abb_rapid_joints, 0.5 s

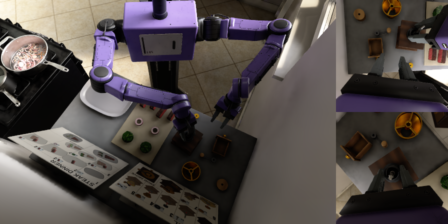R joints 99 5 79 84 -78 -77 -106, 537 115 96, 36 21 -91, 50 -87 0, 43. L joints 133 71 53 118 82 74 -18, 501 250 165, 32 -27 -91, -65 -76 0, 40. Torso joints 792. Base. Camera 836 21 1074, -40 0 -92, 3 100 -1
T_ROB_R: MoveAbsJ [98.7,5.3,79.3,83.7,-77.9,-77.0,-105.6], vmax, fine, tool0;
T_ROB_R: g_MoveTo 43.1;
T_ROB_L: MoveAbsJ [132.8,70.9,53.3,118.3,81.5,74.0,-18.3], vmax, fine, tool0;
T_ROB_L: g_MoveTo 40.3;
Set_torso [791.9];
Set_base [0.0,0.0,0.0];

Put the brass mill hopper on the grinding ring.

T_ROB_R: MoveAbsJ [98.8,5.3,79.2,83.9,-77.9,-77.0,-105.4], vmax, fine, tool0;
T_ROB_R: g_MoveTo 64.1;
Set_base [0.1,0.0,0.0];
